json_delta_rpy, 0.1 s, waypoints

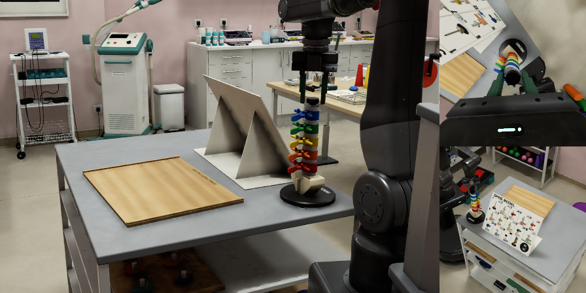R 461 53 272, 0 0 -100, -32 -95 0, 40. Base. Camera -787 415 528, 95 -9 -29, -10 -100 0

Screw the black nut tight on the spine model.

{"arm": {"position": {"x": 0.3, "y": 0.3, "z": 0.3}, "rotation": {"roll": -0.3, "pitch": 0.2, "yaw": 19.6}}, "base": {"forward": 0.0, "left": 0.3, "turn_left": 0.0}}
